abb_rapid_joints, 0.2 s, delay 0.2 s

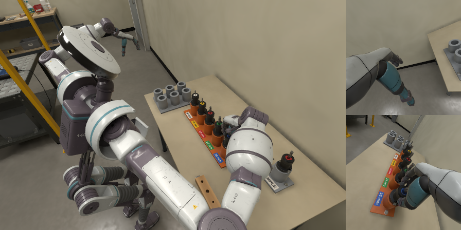R joints 137 95 -106 121 111 -61 -40, 530 -419 162, -1 -1 -100, 50 87 -1, 40, tips 19 26 153, 34 85 155, 8 87 154. L joints 95 96 -47 110 89 -70 16, 603 587 329, 0 0 -100, -100 0 0, 119, tips 22 14 152, 30 -130 154, 6 -130 154. Torso joints 383. Camera -47 -740 916, 44 59 -68, 74 -66 -10
T_ROB_R: MoveAbsJ [137.5,94.6,-106.4,120.6,111.4,-61.3,-39.6], vmax, fine, tool0;
T_ROB_R: g_MoveTo 39.7;
T_ROB_R: Set_thumb [19.4,26.1,152.9];
T_ROB_R: Set_index [34.2,85.3,154.7];
T_ROB_R: Set_middle [8.3,87.0,154.2];
T_ROB_L: MoveAbsJ [95.5,96.1,-46.6,109.7,88.8,-70.2,16.2], vmax, fine, tool0;
T_ROB_L: g_MoveTo 119.0;
T_ROB_L: Set_thumb [21.6,13.5,151.9];
T_ROB_L: Set_index [29.9,-129.7,153.6];
T_ROB_L: Set_middle [5.8,-130.2,154.5];
Set_torso [382.7];

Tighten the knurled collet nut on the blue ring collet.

T_ROB_R: MoveAbsJ [140.2,100.0,-108.7,131.6,81.3,-55.8,10.2], vmax, fine, tool0;
T_ROB_R: g_MoveTo 25.0;
T_ROB_R: Set_thumb [25.4,56.1,144.9];
T_ROB_R: Set_index [31.8,68.9,150.5];
T_ROB_R: Set_middle [8.0,71.1,148.9];
T_ROB_L: MoveAbsJ [96.9,96.0,-48.3,109.8,88.5,-70.3,16.3], vmax, fine, tool0;
Set_torso [385.6];
